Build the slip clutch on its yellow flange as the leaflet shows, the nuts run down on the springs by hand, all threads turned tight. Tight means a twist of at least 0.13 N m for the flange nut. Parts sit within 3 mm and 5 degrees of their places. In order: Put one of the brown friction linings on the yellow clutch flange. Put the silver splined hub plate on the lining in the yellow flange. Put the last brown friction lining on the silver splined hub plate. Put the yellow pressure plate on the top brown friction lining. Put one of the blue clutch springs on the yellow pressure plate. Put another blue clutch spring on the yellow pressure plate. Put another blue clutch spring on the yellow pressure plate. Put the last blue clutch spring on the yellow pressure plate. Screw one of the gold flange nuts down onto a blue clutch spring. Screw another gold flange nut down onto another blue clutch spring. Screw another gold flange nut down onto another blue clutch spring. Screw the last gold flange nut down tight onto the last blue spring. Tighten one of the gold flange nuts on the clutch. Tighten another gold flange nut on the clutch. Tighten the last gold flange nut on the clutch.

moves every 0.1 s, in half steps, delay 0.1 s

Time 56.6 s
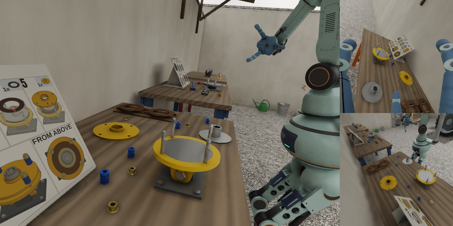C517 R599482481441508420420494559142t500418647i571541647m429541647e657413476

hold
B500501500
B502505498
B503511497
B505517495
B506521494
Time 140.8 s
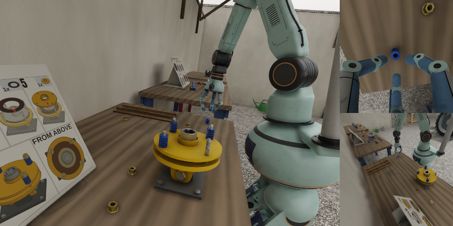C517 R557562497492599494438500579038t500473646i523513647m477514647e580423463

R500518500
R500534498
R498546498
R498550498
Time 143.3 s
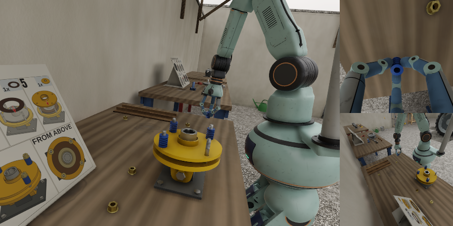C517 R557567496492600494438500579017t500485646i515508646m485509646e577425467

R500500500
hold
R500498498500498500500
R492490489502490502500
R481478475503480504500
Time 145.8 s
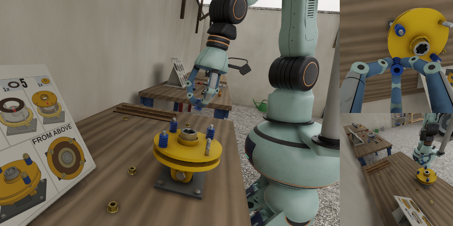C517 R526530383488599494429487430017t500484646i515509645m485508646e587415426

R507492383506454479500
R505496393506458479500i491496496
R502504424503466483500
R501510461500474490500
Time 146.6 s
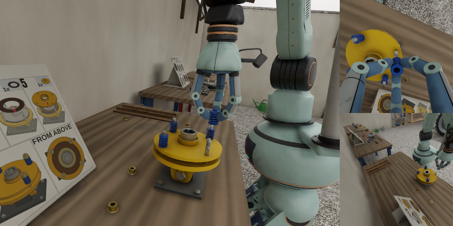C517 R528530356507600499463502407017t500484646i515509646m485508646e574421411

hold
R498516500
R498534500500500502500
R498536500
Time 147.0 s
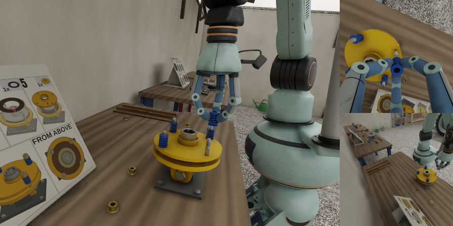C517 R528534356507600499463501407017t500484646i515509646m485508646e573422410

R498530500500500502500
R500526500
R500524500
R500534500
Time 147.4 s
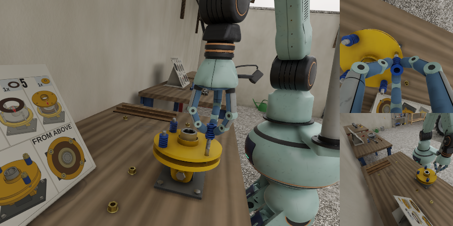C517 R528539356506600499463501407017t500484646i515509646m485508646e570424408

R500546500
R500544500
R500536500
R500520500
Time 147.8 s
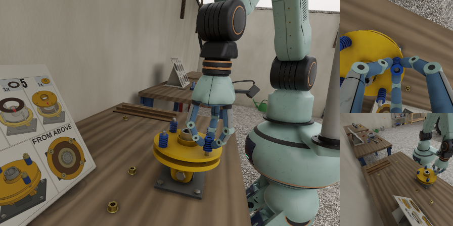C517 R528548356506600499463501407017t500484646i515509646m485508646e566427404

Rt500508496i492495496
hold
hold
Rt500504498i496498498m506497497
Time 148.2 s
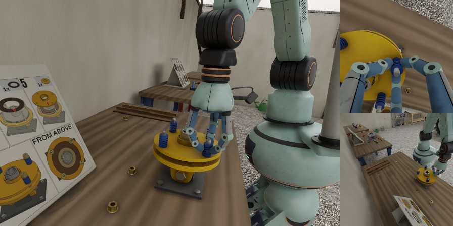C517 R528550356506600499463501407017t500485646i515508646m485508646e566427404

Rt500500501i500501500m500499500
Rt500498500i501501500m498501500
Rt500496500i503502500m496502500
Rt500493499i505503500m495503500
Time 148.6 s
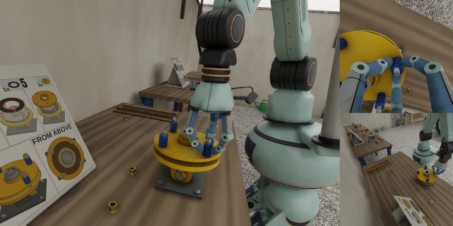C517 R528550356506600499463501407020t500483646i517509646m484509646e566427404

Rt500494500
Ri502502500
hold
R500488500
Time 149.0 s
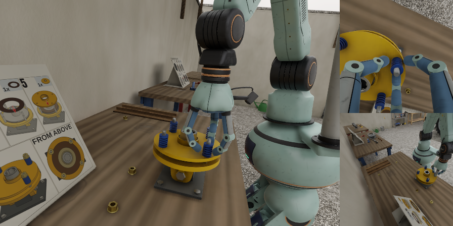C517 R528550356506600499463501407031t500477646i521512646m480512646e566427404

R498470500
R489452496498494502500
R473438489495484507500
R449446479493472518500
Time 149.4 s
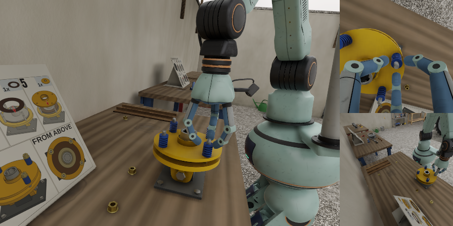C517 R526542355505600498466500406031t500476646i520512646m479512646e570424407

R423468468489460528500
R411492462489452530500
R416508465493448528500
R423524470500444520500
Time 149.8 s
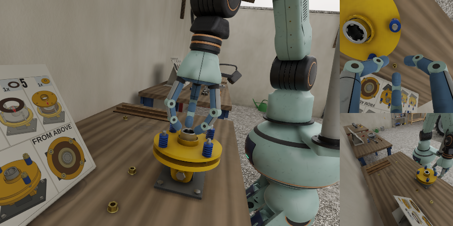C517 R509536348488599490498489401031t500476646i520512646m479512646e567426406

R426544475508442511500
R426564475514444499500
R422580474518450488500
R424584473517458485500
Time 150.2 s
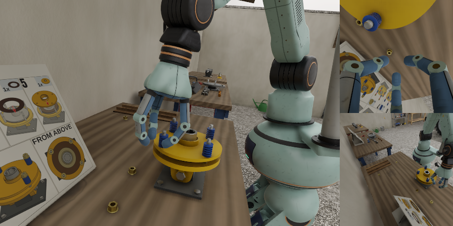C517 R490549341490599493543498410031t500476646i520512646m479512646e552441395

R432582474514464485500
R448570481508472490500
R467552488505480495500
R484532493502488498500
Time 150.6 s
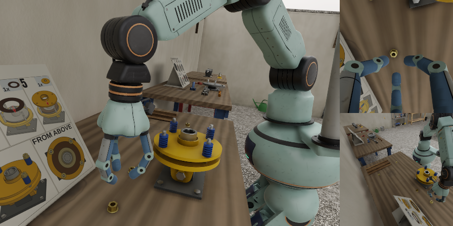C517 R480563337500600499561500421031t500476646i520512646m479512646e540462387

R496514499500494500500
hold
hold
hold
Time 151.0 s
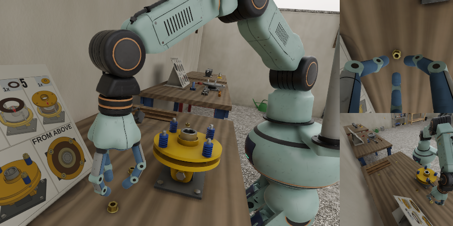C517 R479566337500600500564500423031t500476646i520512646m479512646e539464386

R500512498500508500500
R500526498500516500500
R499542496500522500500
R499548496500524500500
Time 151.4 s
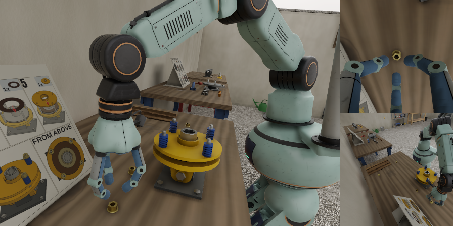C517 R479570337500600500558500419031t500476646i520512646m479512646e538467385

R500542498500516500500
R500530500
R500516500
hold
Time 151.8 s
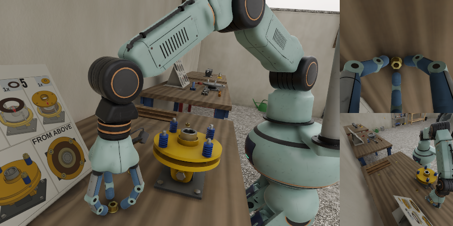C517 R479579336500600500550500413031t500476646i520512646m479512646e536471384

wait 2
Rt500510500i491495500m509495500
Rt500502499i498498499m503498499
Rt500503500i498499500m503498500
Rt500504500i497498500m504498500
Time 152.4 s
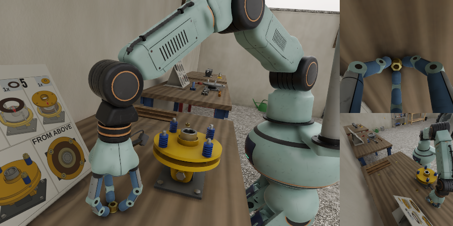C517 R479578336500600500550500413021t500481646i516509646m484509646e536471384

Rt500503501i498499501m503498501
Rt500504500i497498500m504498500
Rt500501500m501500500
Rt500505498i495497498m506497497
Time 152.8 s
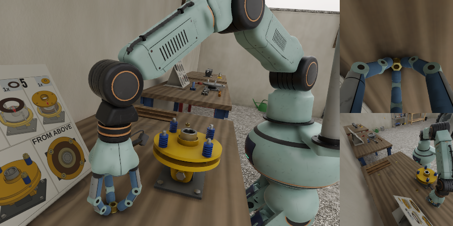C517 R479578336500600500550500413016t500484647i514508646m487508647e536471384

Rt500508496i491495495m510494494
Rt500509496i489494494m512493493
R500492500i489494494
R500478500
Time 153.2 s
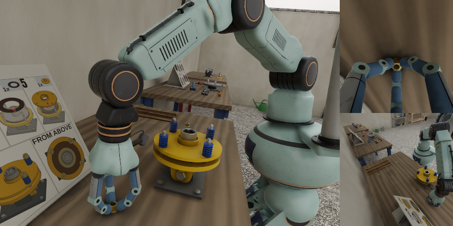C517 R479578336500600500550500413012t500486646i513508645m488507646e537470384

R500468500t500508496m511493494
R500466500i489494494
R500474500t500509496
Ri489493494
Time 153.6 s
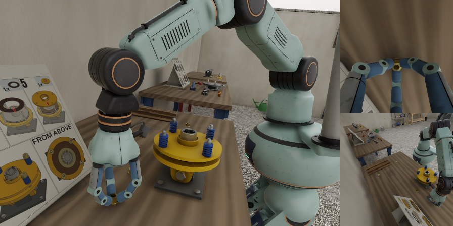C517 R478572336500600500550500413012t500486646i513508645m488507646e538467385

hold
R500500500
hold
R502492502500496502500
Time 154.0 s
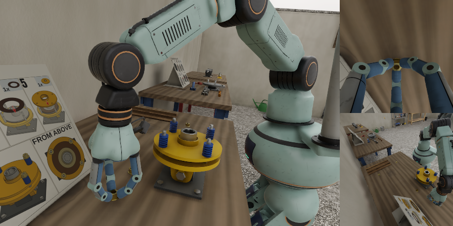C517 R479571336500600500550500413012t500486646i513507645m488507646e538467385

R503480504499486504500
R508462509495474507500
R515444517492462514500
R523430524493454518500
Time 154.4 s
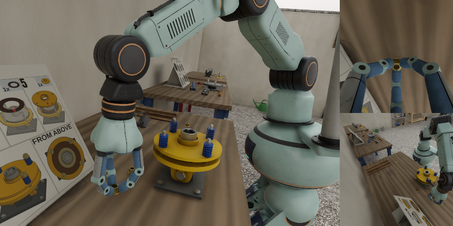C517 R480565337496600497562500422012t500486646i513507645m488507646e542456389

R528424529494448521500
R533426533497444519500
R536430538503442516500
R536438540508442509500
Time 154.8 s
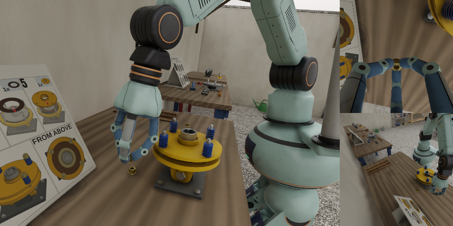C517 R486549344484598489587509452012t500486646i513507645m488507646e554437399

R538442542511440502500
R538448542515442495500
R539454544519444490500
R538462542518446487500
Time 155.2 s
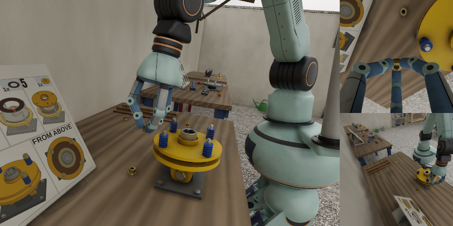C517 R494536353487599491599513496012t500486646i513507645m488507646e562429407

R533474537517450483500
R523490526514460485500
R513504516508470490500
R505508507505482493500
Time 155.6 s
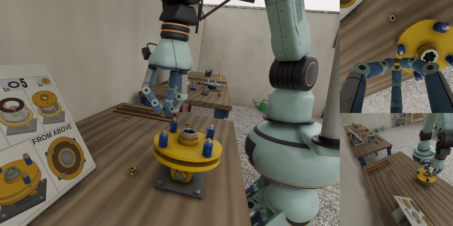C517 R501532361498600499595502530012t500486646i513507645m488507646e563428409

Rt500509495i488494494
hold
hold
R500518502500500502500
